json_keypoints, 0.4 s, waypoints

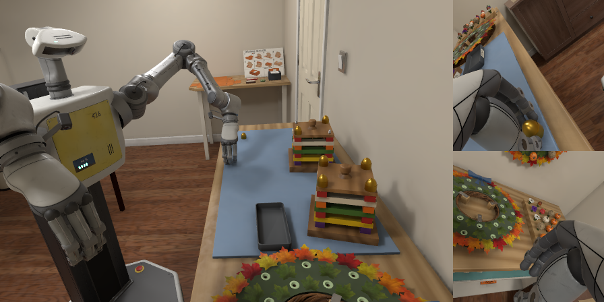R 544 -341 260, 0 0 -100, 98 -17 0, 30, tips 15 28 134, 25 73 135, 7 74 135, -11 74 132. L 394 398 27, 0 0 -100, -42 91 0, 19, tips 16 -33 133, 25 -69 135, 6 -68 135, -11 -63 132. Base. Camera 928 -536 558, -46 79 -42, 88 47 -8
{"right": {"points": [543.9, -340.4, 380.3, 519.6, -336.5, 260.3, 568.5, -345.2, 260.4], "thumb": [14.8, 27.6, 133.8], "index": [24.9, 73.3, 135.5], "middle": [6.6, 73.6, 135.5], "ring": [-11.4, 74.3, 131.6]}, "left": {"points": [393.3, 398.5, 146.9, 385.5, 416.0, 26.8, 401.8, 380.6, 27.0], "thumb": [15.8, -33.2, 133.3], "index": [24.7, -68.7, 135.4], "middle": [6.0, -68.0, 134.7], "ring": [-11.2, -63.4, 131.7]}, "base": [0.0, 0.0, 0.000]}

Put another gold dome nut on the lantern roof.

{"right": {"points": [543.8, -340.5, 380.4, 519.3, -336.6, 260.4, 568.5, -345.3, 260.4], "thumb": [14.7, 27.7, 133.8], "index": [24.9, 73.2, 135.5]}, "left": {"points": [399.9, 399.9, 188.2, 394.7, 410.2, 68.2, 405.6, 389.2, 68.2], "thumb": [15.8, -44.9, 130.6], "index": [23.8, -59.0, 132.6], "middle": [5.9, -64.6, 133.8], "ring": [-11.3, -63.3, 131.8]}}
